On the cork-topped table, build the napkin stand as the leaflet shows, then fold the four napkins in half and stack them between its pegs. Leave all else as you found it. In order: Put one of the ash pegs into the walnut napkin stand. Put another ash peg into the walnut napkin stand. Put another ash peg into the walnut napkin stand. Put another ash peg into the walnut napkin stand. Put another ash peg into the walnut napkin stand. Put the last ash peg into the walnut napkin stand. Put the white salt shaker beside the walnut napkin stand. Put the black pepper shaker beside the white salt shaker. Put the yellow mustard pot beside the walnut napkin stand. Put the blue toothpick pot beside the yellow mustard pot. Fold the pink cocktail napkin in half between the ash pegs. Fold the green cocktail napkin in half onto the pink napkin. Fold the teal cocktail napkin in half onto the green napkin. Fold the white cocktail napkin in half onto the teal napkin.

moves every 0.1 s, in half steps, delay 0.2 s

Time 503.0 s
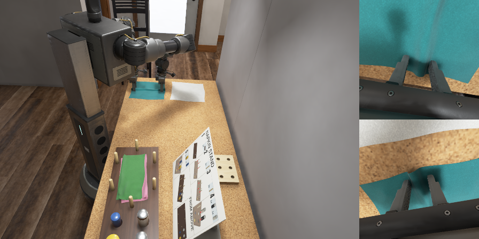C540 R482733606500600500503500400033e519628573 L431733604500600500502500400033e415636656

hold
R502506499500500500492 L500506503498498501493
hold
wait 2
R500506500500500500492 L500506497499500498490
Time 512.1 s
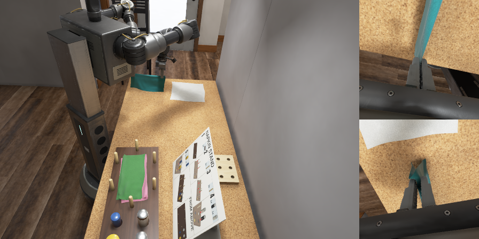C540 R482705606500600500504500400009e522607571 L431705605500600500504500400002e417608656

hold
hold
hold
hold
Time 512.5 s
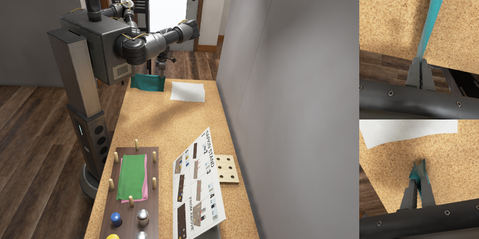C540 R482705606500600500504500400009e522607571 L431705605500600500504500400002e417607656

R502498499500502500500 L501498502
R504494499 L502494503500502500500
R507486499500506500500 L508486507500504500500
R512478499500508500500 L511478511500508500500
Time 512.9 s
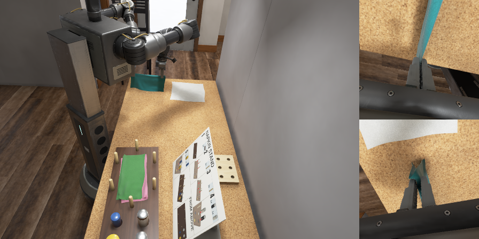C540 R482705606500600500503500400009e522607571 L431705605500600500503500400002e417607656

R516470498500510500500 L518470516500510500500
R520464497500512500500 L520464520500512500500
R523458497500514500500 L524458524500514500500
R526454497500516500500 L527454525502516499500
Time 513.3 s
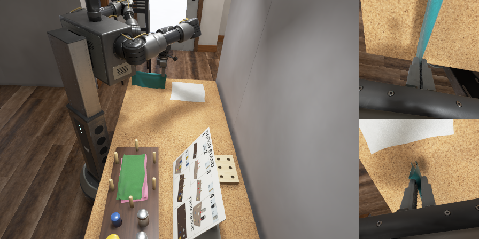C540 R485700606500600500497500400009e524603568 L434700607500600500497500400002e415602658

R526452497500516500500 L528452526500518500500
R526452495500518500500 L528452526500518500500
R525452496500518500500 L528450526500516500500
R525452496500516500500e507458477 L529452523500516500500
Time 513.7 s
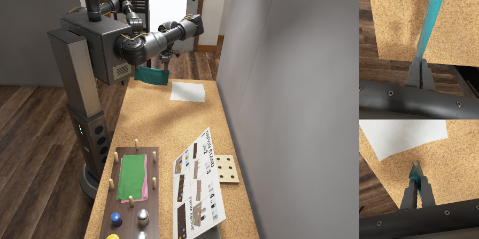C540 R489692605500600500488500401009e526599565 L439692612500600500487500401002e412596659

R523456497499516498500e501452482 L529454523500516500500
R520458497499514498500e498446481 L526460523500514500500
R516466498500512500500e497462487 L522466518500512500500
R514472499500510500500 L518474514502510499500
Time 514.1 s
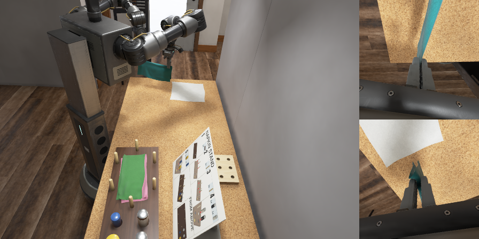C540 R494682605500600500475500403009e528589560 L445682617500600500476500403002e409587659

R510482500 L512482509
R507488499500504500500 L508488507500504500500
hold
R500498500
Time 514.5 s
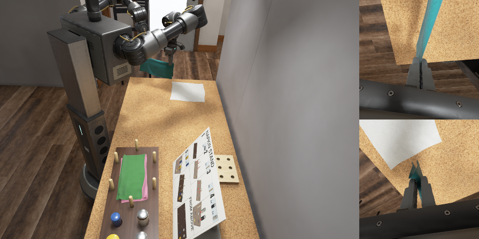C540 R497678604500600500471500404009e528585558 L448678619500600500471500404002e408584658

hold
hold
hold
hold
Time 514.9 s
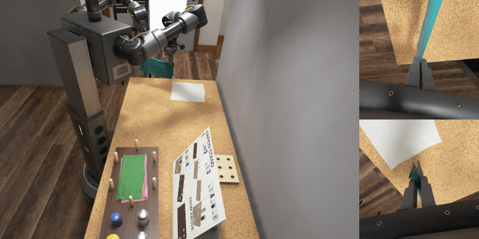C540 R497678604500600500470500404009e528585557 L448677619500600500471500404002e408584658

B500500496
B500500490
B500500482
B500500475
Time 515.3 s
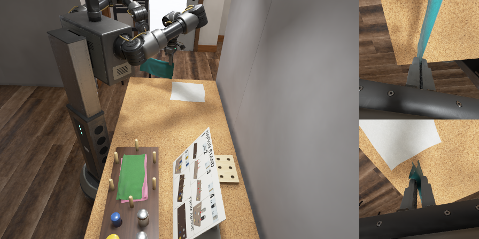C540 R497678603500600500469500405009e528585556 L449678619500600500470500405002e409584658

R502500496 L503500497 B500500469
B500500463
B500500458
B500500452
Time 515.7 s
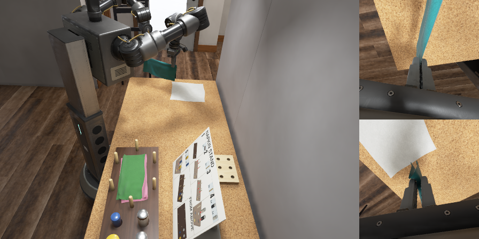C540 R502678596500600500463500407009e530585548 L455678614500600500463500407002e416584657

B500500447
R501498499 B500500442
B500500437
L501498498500502500500 B500500433
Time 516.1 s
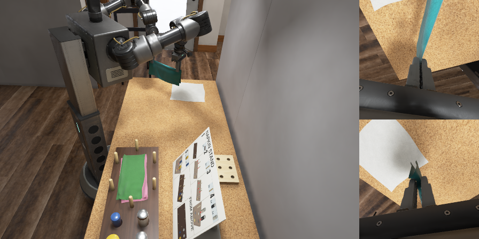C540 R511678577500600500448500415009e531585523 L468678603500600500448500415002e439584651

R499500497 B500500428
B500500424
L499500497 B500500421
B500500418
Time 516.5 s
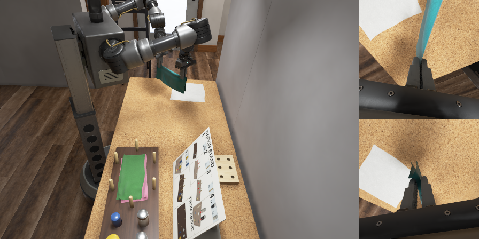C540 R518678551500600500431500427009e526585495 L482677586500600499431499428002e462584639

B500500415
B500500414
B500500413
B500500412
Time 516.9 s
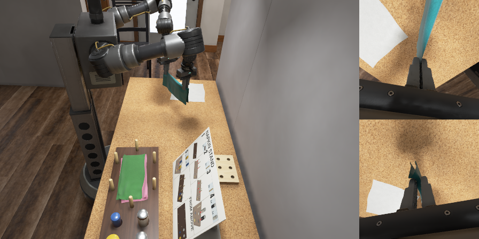C540 R520678520500600500416500446009e514585464 L493678563500600500416499446002e487584619

B500500412
B500500411
B500500411
B500500413
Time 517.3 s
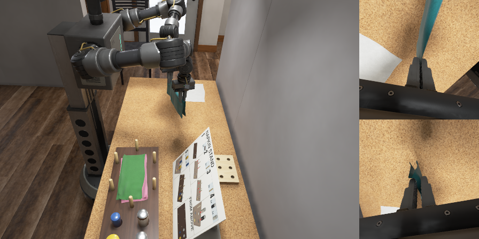C540 R513678489500600500405500469009e493585436 L498678537500600500405499470002e506584592

B500500414
B500500417
B500500418
B500500422
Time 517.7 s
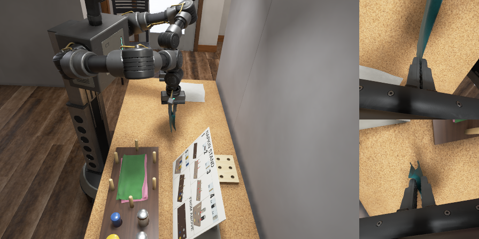C540 R499678460500600500400500494009e466585414 L496678511500600500400500494002e518584563

B500500426
B500500429
B500500433
B500500438
